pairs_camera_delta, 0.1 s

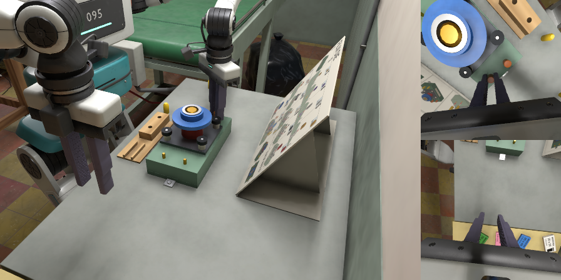R -191 67 548, -2 79 61, 92 25 -30, 35. L 18 -73 938, -2 79 61, -51 -53 68, 16. Base. Camera 577, 2 -79 -61

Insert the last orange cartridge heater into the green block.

R: position x=+0 y=+0 z=+0 | L: rotation rx=+0.0 ry=+0.1 rz=+0.1 grip=+12 | base forward=+0 left=+0 turn_left=+0.0
